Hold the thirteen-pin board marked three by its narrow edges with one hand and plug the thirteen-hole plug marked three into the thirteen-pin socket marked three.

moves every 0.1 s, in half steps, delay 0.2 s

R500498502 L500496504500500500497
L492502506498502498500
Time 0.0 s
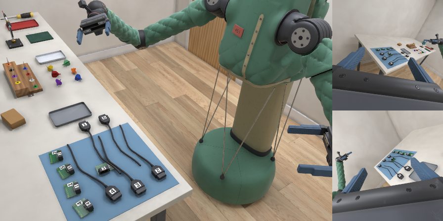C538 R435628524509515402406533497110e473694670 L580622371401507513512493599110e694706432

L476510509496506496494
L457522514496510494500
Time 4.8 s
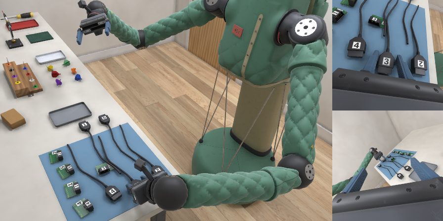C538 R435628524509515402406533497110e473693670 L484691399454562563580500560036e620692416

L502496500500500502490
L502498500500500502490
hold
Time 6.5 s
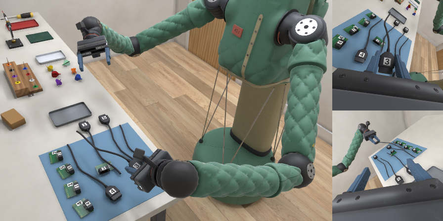C538 R442645489523534409403519483093e464692640 L483666396442548565560472575035e618689414

R518536417513486511496 L499478490526478493500
R518536417511486511500 L497480488524476493500
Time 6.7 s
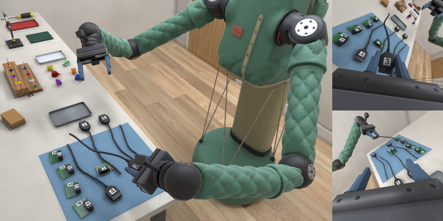C538 R444649479526539412404516479089e462692631 L483664394438544565552462576035e619690415

R520538415511488513496 L497482488524476493500e495512510
R518538417513488513500 L497482488526478493500e493512510
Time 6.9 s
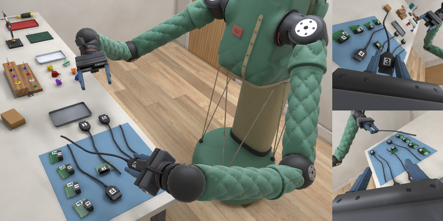C538 R446654469529544415404513474085e461691622 L483662393433540563544454577035e620691415

R516536419513488511497 L497480488526478493500e494510508
R518538419513488511500 L497480488524478493500
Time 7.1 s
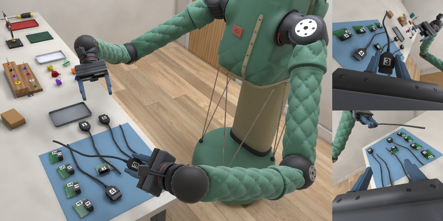C538 R448658460531550419405509470081e460688613 L482660391429536560536445575035e621693416

R518538419513488511497 L497480490524478491500
R516540419511488511500 L499480488526476491500
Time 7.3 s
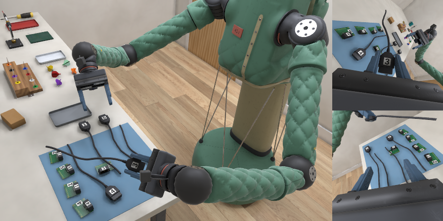C538 R451664448533556424407507464075e460686604 L482658389424532557526435571035e622694417

R516540423511488511500 L499482486524478493500
R516544421511488511500 L497482488524478493500
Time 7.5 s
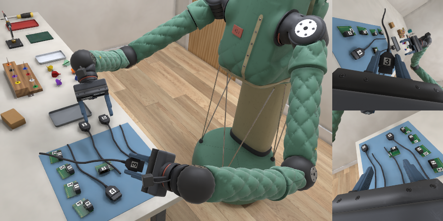C538 R452668441534559427408505461075e461684595 L482657388421530554519429568035e623694417

R514544423511488511500e521480405 L497482490522480495500
R513540437511490509500e522484417 L498484492518484495500
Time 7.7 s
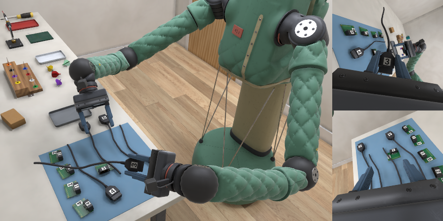C538 R454673432535564431410503457075e462681585 L481655386418528550512423562035e624695417

R509530451508492508500e518482431 L500488494514486495500
R506522468504494506500 L500490498510490497500
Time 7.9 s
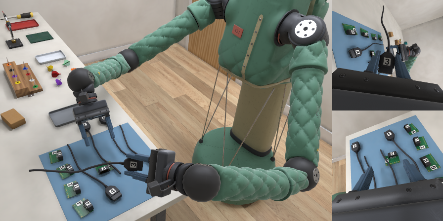C538 R455678424536568436412502453075e464679577 L481654385415526546506418557035e625696417

R505510480502498504500 L500492500506494498500
R502504492
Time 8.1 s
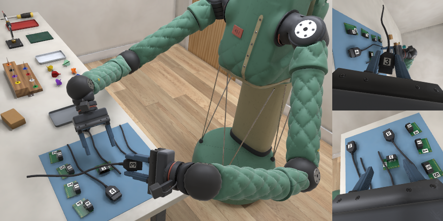C538 R456681419536570438413501450075e465678572 L481654384414525544503415553035e626696417

R500498500500500502500
hold
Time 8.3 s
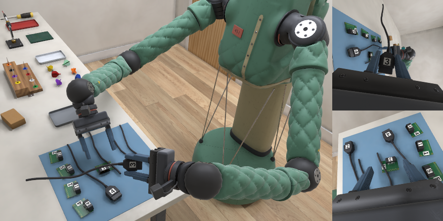C538 R456682418535571439413500450075e465677571 L481653384413525543502415553035e626696417

hold
hold
